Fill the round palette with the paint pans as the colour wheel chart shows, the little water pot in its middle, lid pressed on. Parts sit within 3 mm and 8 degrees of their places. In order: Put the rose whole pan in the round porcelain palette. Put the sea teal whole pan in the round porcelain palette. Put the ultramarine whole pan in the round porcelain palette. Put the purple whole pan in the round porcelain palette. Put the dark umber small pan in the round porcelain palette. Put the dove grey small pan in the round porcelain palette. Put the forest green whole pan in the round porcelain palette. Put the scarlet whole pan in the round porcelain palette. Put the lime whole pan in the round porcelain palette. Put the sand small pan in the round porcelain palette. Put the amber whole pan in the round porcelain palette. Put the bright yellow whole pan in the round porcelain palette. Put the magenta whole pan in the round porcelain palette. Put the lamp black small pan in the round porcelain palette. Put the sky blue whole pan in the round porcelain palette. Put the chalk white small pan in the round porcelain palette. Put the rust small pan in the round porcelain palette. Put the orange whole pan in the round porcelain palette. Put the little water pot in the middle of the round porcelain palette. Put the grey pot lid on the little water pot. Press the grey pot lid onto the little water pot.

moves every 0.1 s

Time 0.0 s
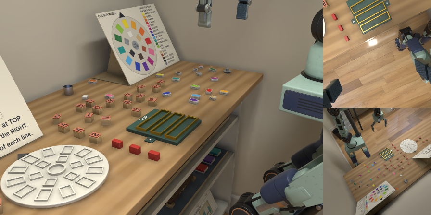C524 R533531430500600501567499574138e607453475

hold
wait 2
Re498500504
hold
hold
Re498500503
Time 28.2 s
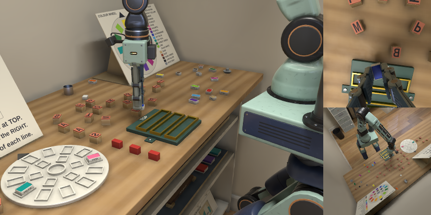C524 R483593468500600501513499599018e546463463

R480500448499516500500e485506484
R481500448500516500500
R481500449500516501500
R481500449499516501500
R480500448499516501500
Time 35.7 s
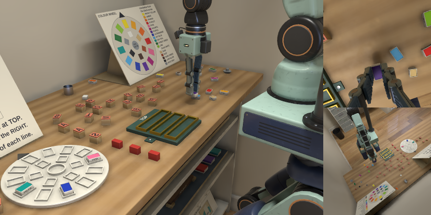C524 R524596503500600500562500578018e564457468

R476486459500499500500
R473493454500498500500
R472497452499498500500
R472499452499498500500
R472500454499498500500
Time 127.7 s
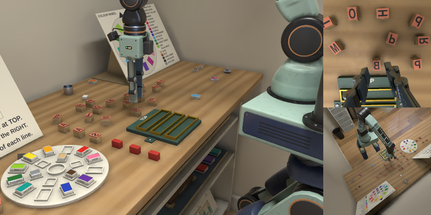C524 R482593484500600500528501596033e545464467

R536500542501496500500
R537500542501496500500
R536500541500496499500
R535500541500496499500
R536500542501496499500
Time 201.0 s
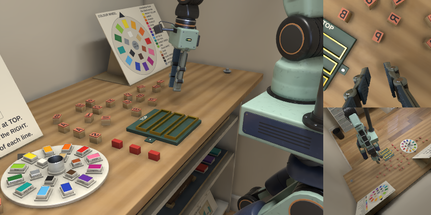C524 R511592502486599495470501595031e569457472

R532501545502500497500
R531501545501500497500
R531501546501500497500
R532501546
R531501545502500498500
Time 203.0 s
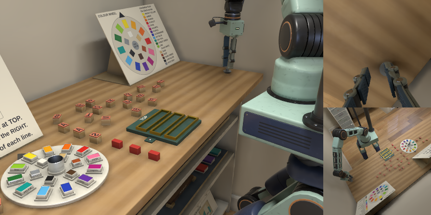C524 R570598587500600499469500595031e585482514

R499500499501500499500
hold
R500500500
hold
hold
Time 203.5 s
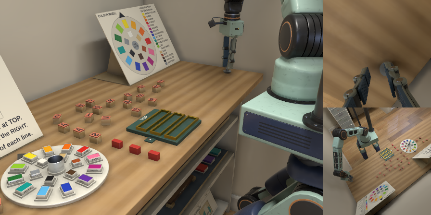C524 R570598587500600500469500595031e584482513

R501501505
R502503511
R503505514
R503506512
R502508507
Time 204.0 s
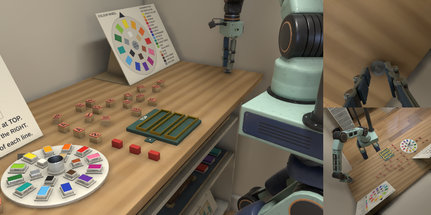C524 R571600592500600500469500595031e584486517

R501510502
R500507500
R500503500
hold
hold
R500500500500500500477
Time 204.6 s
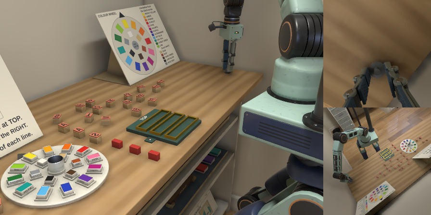C524 R571603592500600500469500595031e584488518

hold
hold
hold
hold
hold
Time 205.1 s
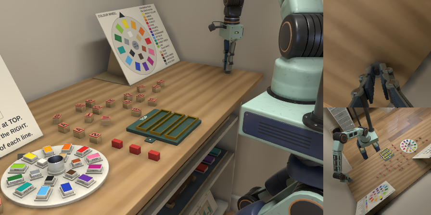C524 R571603592500600500469500595013e584488518

R500497500
R500484499
R497471496
R487470482
R477478467
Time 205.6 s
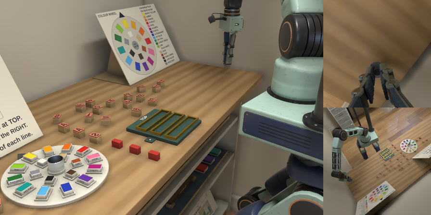C524 R570594591500600501470499595013e584482513

R471486459
R469492456
R469497456
R469499456
R469500455
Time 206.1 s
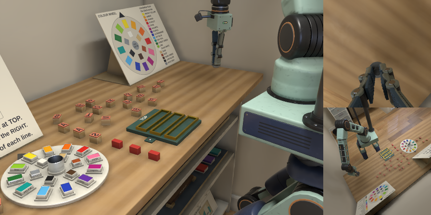C524 R552589565501600501469499595013e577468498

R469500455
R469499455
R469499455
R469499456
R469500456
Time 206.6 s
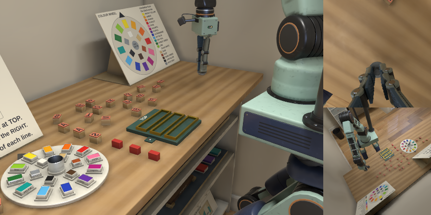C524 R537589543501600501470499595013e572462484

R469500456499500501500
R469499455
R469499455
R469500455
R469500455499500500500
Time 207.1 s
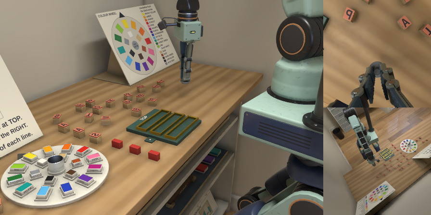C524 R518589516500600501470499595013e567458474

R469499456
R470500456
R469500455
R469499456
R469499455
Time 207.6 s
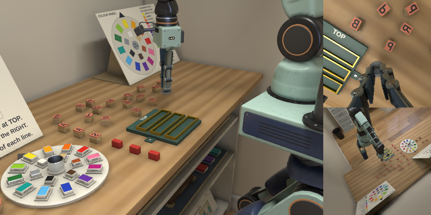C524 R501588492501600501470499595013e560458468

R469500455
R470500456
R469499456
R470500455
R470500455
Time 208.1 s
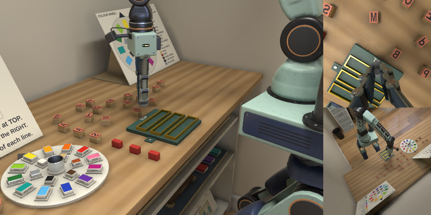C524 R486588469501600501470499595013e550461463

R470500456
R469499455
R469499455
R470500456499500500500
R469500455
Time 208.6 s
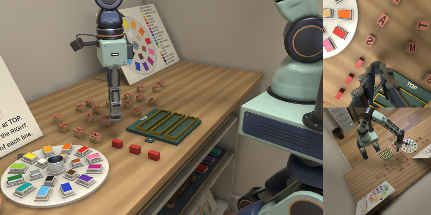C524 R469588445501600501470499595013e537467457

R469500455
R469500455
R469500455
R469500455
R470501456
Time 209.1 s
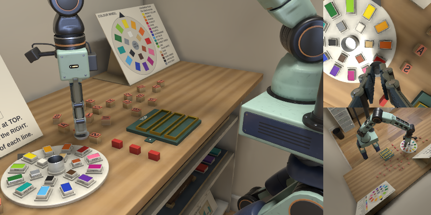C524 R450588418502600501470500595013e522478446

R472503459
R479509469
R486513480
R493509492
hold
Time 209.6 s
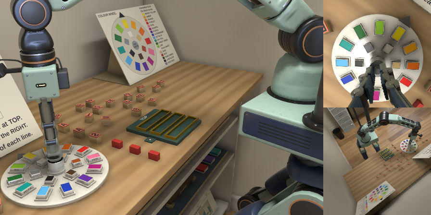C524 R441592403501600501470500595013e513489437

hold
hold
R500502500499500502500
R500503500498500504500e504494507
hold
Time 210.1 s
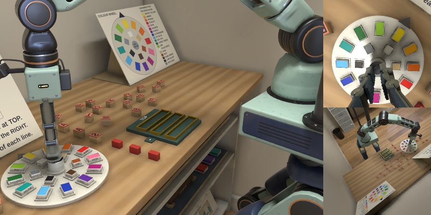C524 R440592403498600499470500595013e514487439

R500500500500500501500
hold
hold
hold
R500501500
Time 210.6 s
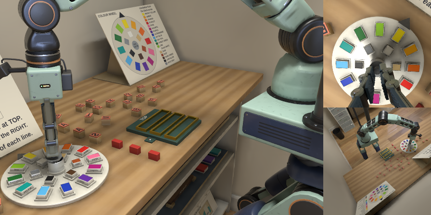C524 R440592403497600499470500595013e515487439

R499503500
R499507500
R500510500
R501510501
hold
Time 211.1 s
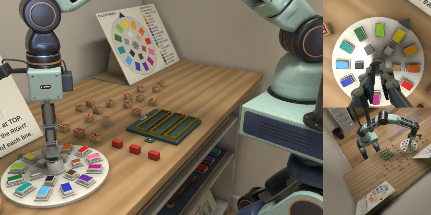C524 R440593403496600499470500595013e514487439

R500510500
hold
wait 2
R501509500
hold
hold
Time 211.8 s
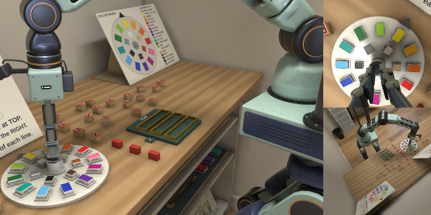C524 R440593403496600499470500595013e515487439

R500509500
hold
hold
hold
R500509500
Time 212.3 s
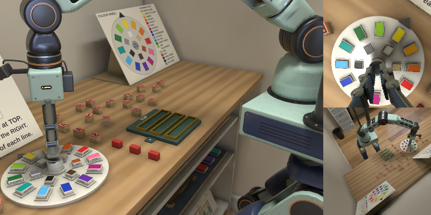C524 R440593403496600499470500595013e515487439

hold
hold
R500503500
R500498500
R500497500
R500498500
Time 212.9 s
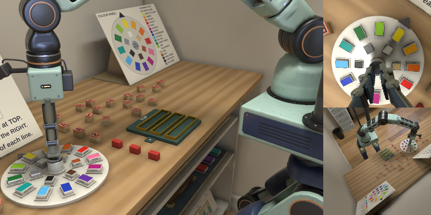C524 R441592403497600499470500595013e515486439

hold
hold
R499500500
R498501500
hold
R500503500
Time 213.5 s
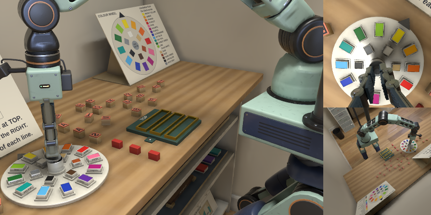C524 R440592403497600499470500595013e515487439

R500506499
R500509499
R501510500
hold
R500509500
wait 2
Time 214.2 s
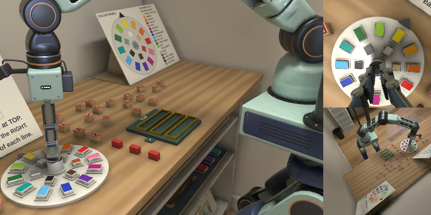C524 R440593403496600499470500595013e514487439

hold
R501509500
hold
hold
hold
R500505500
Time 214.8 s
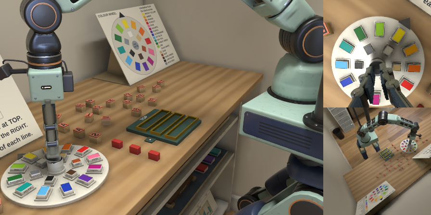C524 R440593403496600499470500595013e515487439

R500502500
R500501500
R500501500500500500514
R500501500500500500513
hold
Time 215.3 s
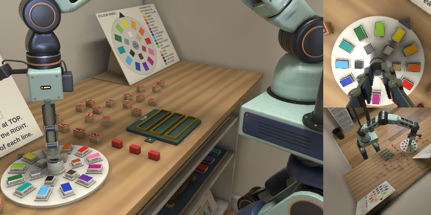C524 R440593403497600499470500595025e515487439

hold
hold
hold
R501500500499500504500
R502501501497500509500
R502500501496500511500
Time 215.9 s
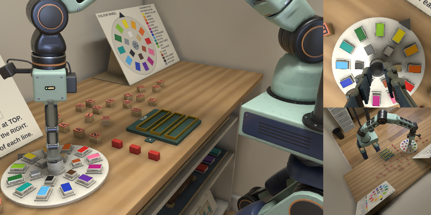C524 R441593403490599497470500595026e517483440

R502501501497500510500
R501501500498500506500
hold
hold
R500501500
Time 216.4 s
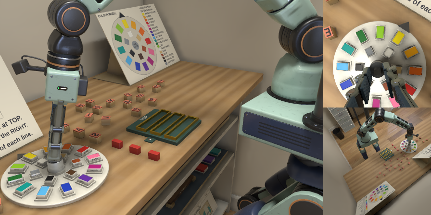C524 R441594404481598494470500595026e521479442

hold
hold
R500500500500500500481
hold
hold
hold
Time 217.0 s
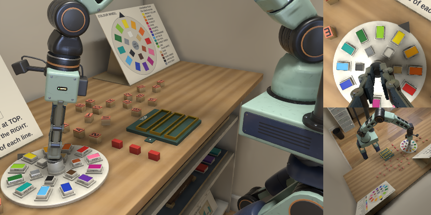C524 R441594404481598494470500595013e521479442

hold
hold
hold
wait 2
R500498500
R500497500501500499500
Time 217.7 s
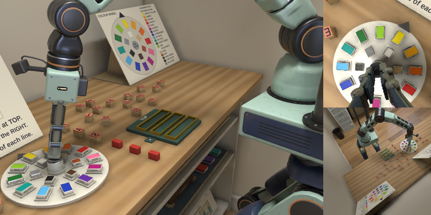C524 R441593404481598494470500595012e521479442

R499496500502500495500
R498498499503500490500
R498499499504500487500
R498500499504500488500
R499500499502500493500
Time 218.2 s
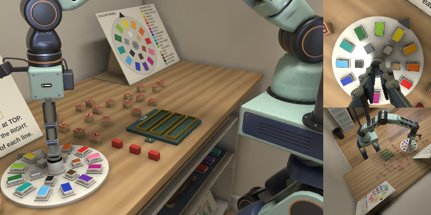C524 R440592403498600499470500595012e514487439

hold
R500500500500500500500
hold
R500500500
hold
R500500500
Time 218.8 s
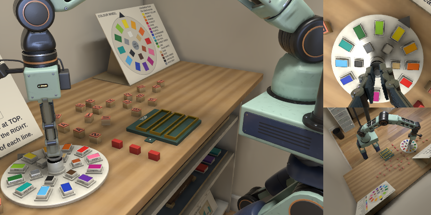C524 R441592403500600500470500595012e514488439

R499502500
R499504500
R500505499
R500504500
hold
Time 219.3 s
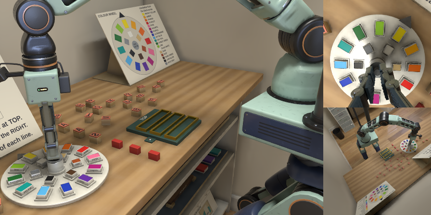C524 R440594403500600500470500595012e513489438

hold
hold
R501502499
R501504499
R500505500
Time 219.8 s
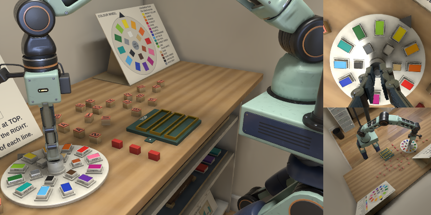C524 R440594403500600500470500595012e513489438

R500507500
R500508500
R500510500
hold
hold
R500505500
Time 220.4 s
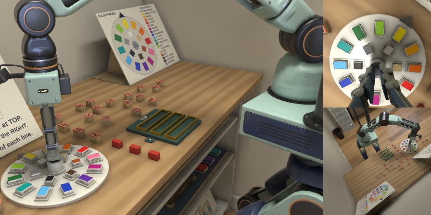C524 R440595403500600500470500595012e512490438

R500501500500500500515
R501501500500500500507
hold
hold
R499497500
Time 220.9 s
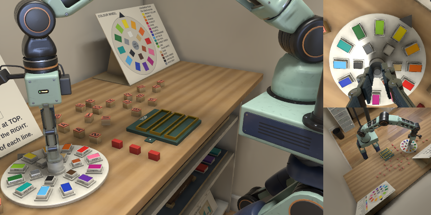C524 R441595403500600500470500595020e513489438

R499489500
R501478500500500500540
R510469503500500500540
R518463505500500500540
R522463506500500500540
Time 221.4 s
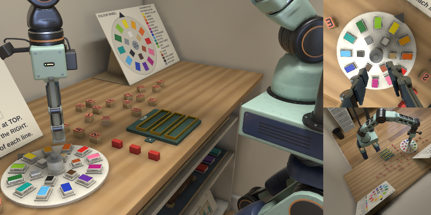C524 R446580405499600500470500595048e519481440

R521467506500500499540
R517474505500500499540
R512483504500500499540
R506491502501500499527
hold
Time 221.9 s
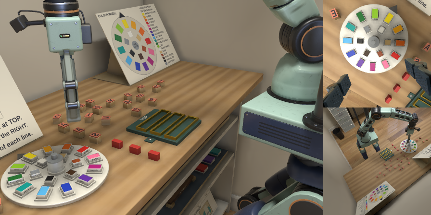C524 R452570407500600500470500595110e528473442

hold
hold
hold
hold
hold
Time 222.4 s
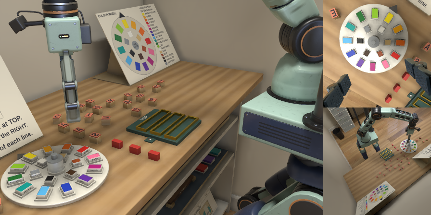C524 R452570407500600500470500595110e528473442

hold
hold
hold
hold
hold
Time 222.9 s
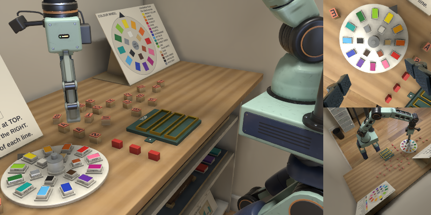C524 R452570407500600500470500595110e528473442

done
